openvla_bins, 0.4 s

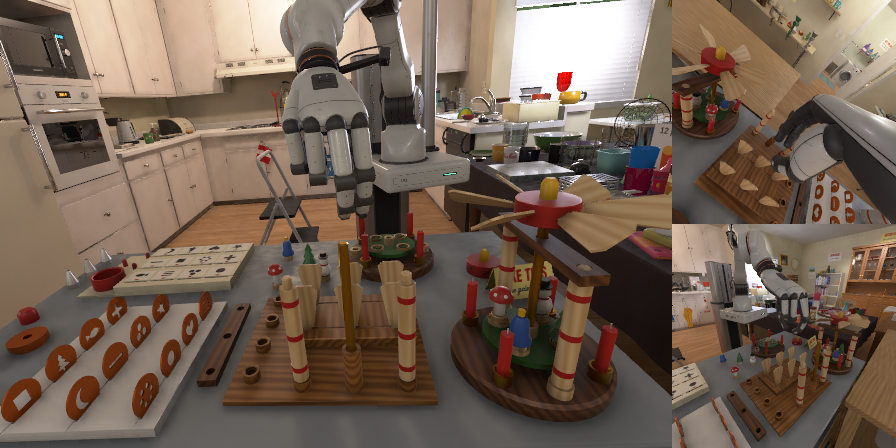R 21 -33 489, 10 95 30, 9 30 -95, 26, tips 22 43 176, 33 90 178, 9 90 178, -14 57 94, -30 55 84. Base. Camera 371, -8 -93 -35

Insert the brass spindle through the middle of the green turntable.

118 133 57 128 138 134 48 128 128 128 128 128 128 128 128 128 128 128 128 128 128 128 128 128 128
